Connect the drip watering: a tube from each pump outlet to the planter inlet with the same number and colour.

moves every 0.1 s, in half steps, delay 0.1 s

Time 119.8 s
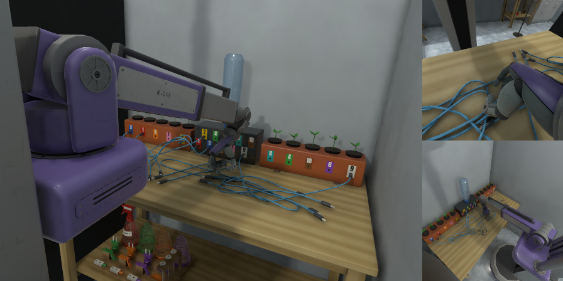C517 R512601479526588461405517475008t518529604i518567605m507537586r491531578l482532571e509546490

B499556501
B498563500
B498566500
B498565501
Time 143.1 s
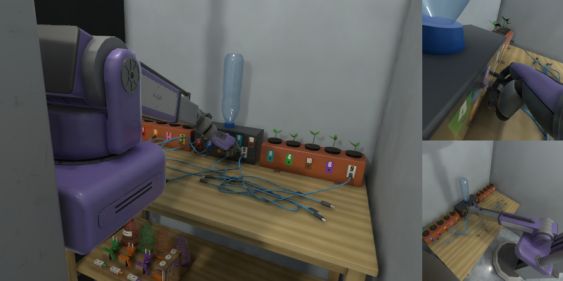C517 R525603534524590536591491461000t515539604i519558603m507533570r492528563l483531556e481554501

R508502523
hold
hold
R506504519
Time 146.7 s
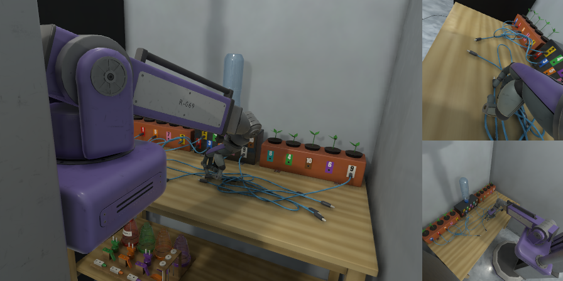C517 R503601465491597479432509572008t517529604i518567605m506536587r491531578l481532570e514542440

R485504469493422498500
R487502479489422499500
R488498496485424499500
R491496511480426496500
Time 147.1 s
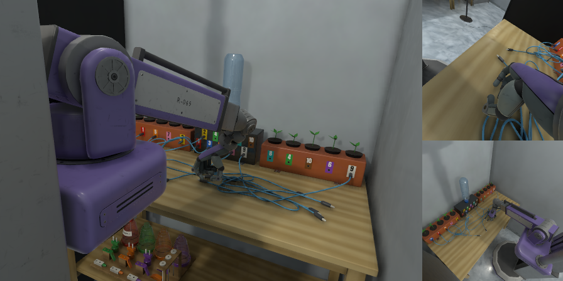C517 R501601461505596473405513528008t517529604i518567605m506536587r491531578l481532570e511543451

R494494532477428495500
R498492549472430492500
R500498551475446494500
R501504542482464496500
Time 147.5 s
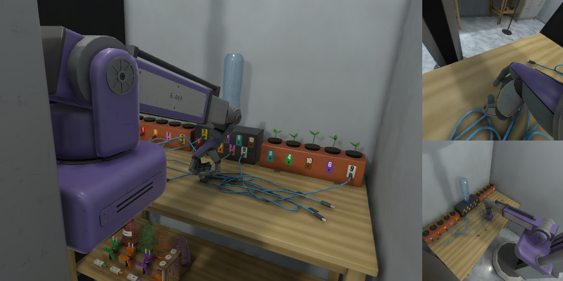C517 R501600469524590464404518480008t517529604i518567605m506536587r491531578l481532570e504544474

R501504523491484497500
R501502508496494499500
hold
hold
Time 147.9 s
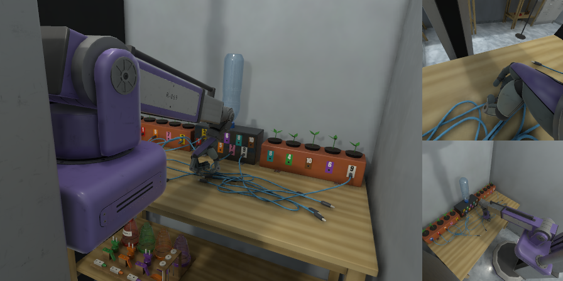C517 R501601472528588462406517471008t517529604i518567605m506536587r491531578l481532570e502546480

hold
B500503500
B501511500
B501523500
B502536500
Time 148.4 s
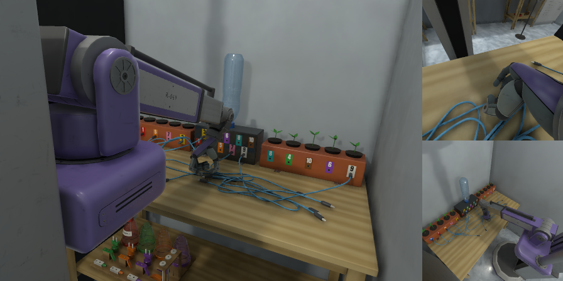C517 R499601473527589462406517472008t517529604i518567605m506536587r491531578l481532570e498546482

B502548500
B503556500
B503562500
B504564500
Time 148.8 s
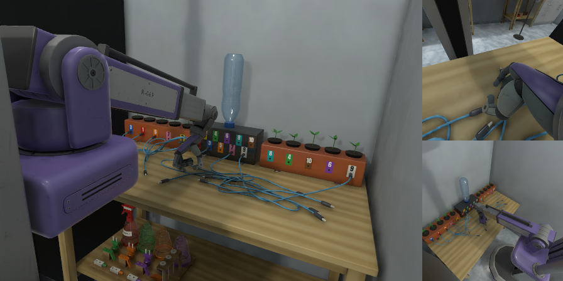C517 R480601482527589462406517472008t517529604i518567605m506536587r491531578l481532570e478546491

B504566500
B503563500
B503558500
B502549500
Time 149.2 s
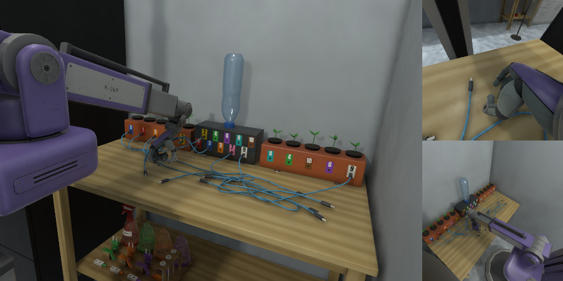C517 R455601493528588462406517472008t517529604i518567605m506536587r491531578l481532570e454546502

B502539501
R503498497 B501527501
B501513500
hold
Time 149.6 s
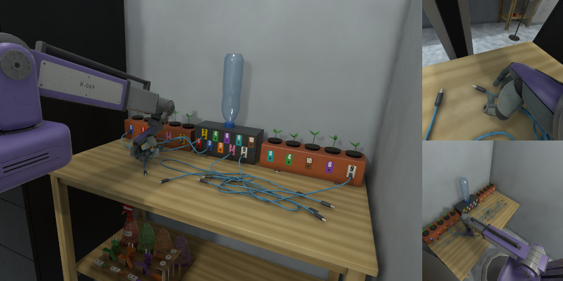C517 R442601499528588462406517471008t517529604i518567605m506536587r491531578l481532570e443546508

hold
hold
hold
R503510484499500503500
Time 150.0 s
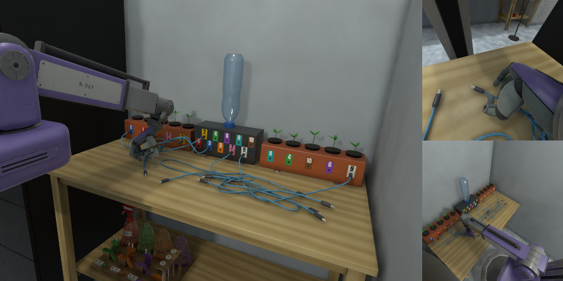C517 R442601499527588462406517472008t517529604i518567605m506536587r491531578l481532570e443546508

R506522468499502504500
R507540458499502509500
R508548461497502511500
R506546473497502509500
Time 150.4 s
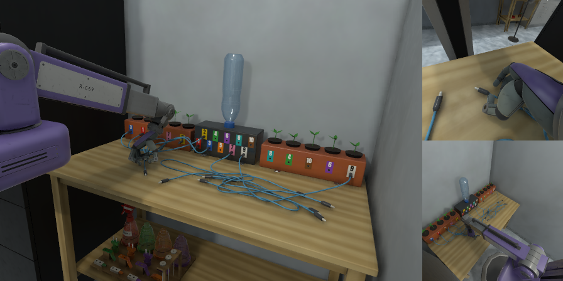C517 R443607493523589461405513472008t517529604i518567605m506536587r491531578l481532570e446553502

R504532486498500507500
R500516494
hold
Ri499502503
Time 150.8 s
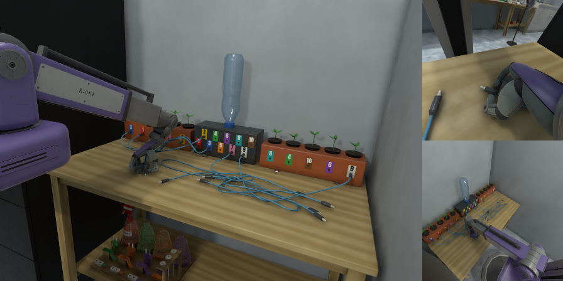C517 R443612491519590460404508472007t517529604i518565603m506536587r491531578l481532570e448557501

Ri499503504
Ri499504504
Rt500503500i500500502
Rt500505500i500497502
hold
Rt500504500i500497502
Ri500497501
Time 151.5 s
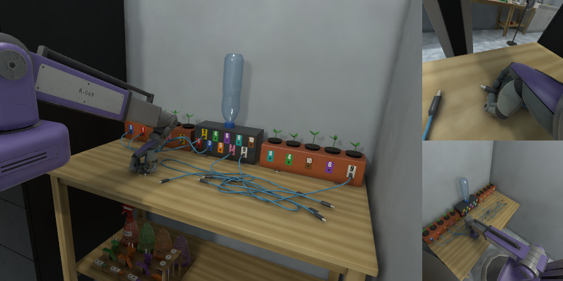C517 R443612491519590460404508472000t518533604i519560603m506536587r491531578l481532570e448557501

Rt500502500i500497501
Rt500503498i500497499m500500499r500500499l501500500
Rt501513492i502488493m500499496r500499496l501499497
Rt503522485i505481485m500498496l502499496
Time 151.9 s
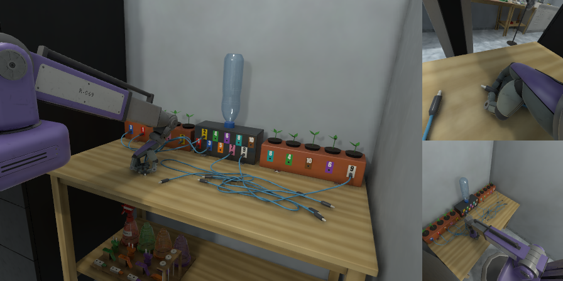C517 R443612491520590460404509472000t518535604i519558603m506536586r491531578l482532570e448557501

Rt503523484i505480483m500498496r500499496
R502488493501506497500t503524483i504478482m500498496r500499496l502500496
R500462481506514494500t503525482i505479483m500498496r500499496l501499496
R502452463511532490500t503524483i505481486m500499496r500499496
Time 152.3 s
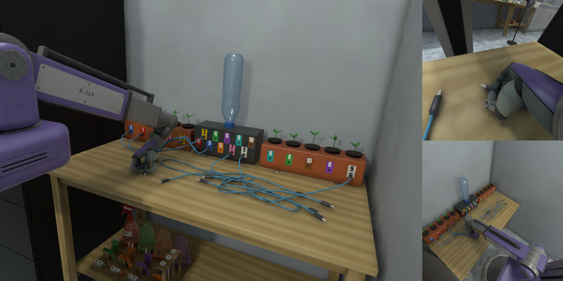C517 R443611490520590460404510475000t518536604i520556601m507534581r492530574l483531565e448554499

R511462444515552493500t502520486i504484489m500499496r500499496l501499496
R520484434515568495500t502516489i503487492m500499496r500499496l501500496
R528498438516574497500i503486491m500499496r500499496l501500496
R532504449514576497500t503518486i504484488m500499496r500499496
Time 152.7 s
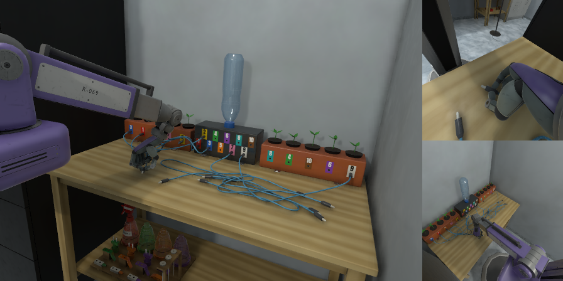C517 R445605480510593463402515513000t518537605i519557603m507533576r492529569l484530560e455547476

R538504462510576499500t503521484i505481486m500499496r500500496l500500498
R542502475508576499500t503523481i505480483m500500496r500500496
R547498489506576498500t504525479i506478481l500501499
R551492500504576499500m500501498r500500497
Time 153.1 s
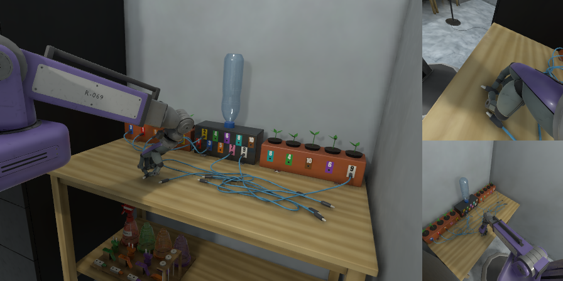C517 R452606473492595470422513562000t517537605i519556603m507532571r492528566l483530557e463547457

R554488511504574501500
R558486521503576501500t504526478i506477480
R558484527503576501500
R558482533503576501500
